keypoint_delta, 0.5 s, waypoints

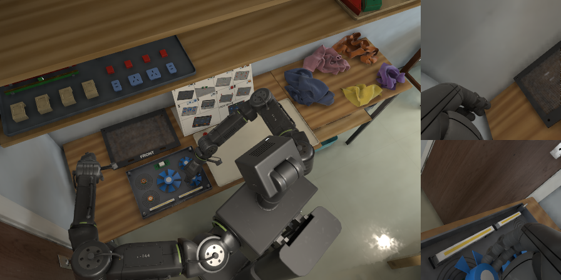R -23 1312 500, 0 100 0, -70 0 -72, 29, tips 13 18 104, 20 59 105, 5 60 105, -8 35 48, -18 34 43. L -386 1078 445, 0 100 0, 50 0 -87, 81, tips 13 10 103, 18 -89 104, 3 -90 105, -11 -90 102, -24 -88 86. Base. Camera 1362, 4 88 47, 100 -4 0

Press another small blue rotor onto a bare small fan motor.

R501501501489501489510501511t501511497i500495499m500495498r500500500l500500500 L500500500500500500500501500 B500500500
